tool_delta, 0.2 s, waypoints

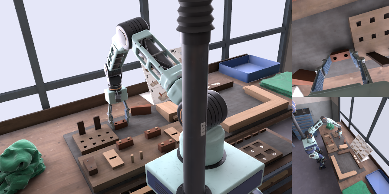R -181 686 1167, 1 100 0, -87 0 -49, 69. Base. Camera 731, -3 43 90, 100 7 0

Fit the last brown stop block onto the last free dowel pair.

R500500501500500500490 B500500500
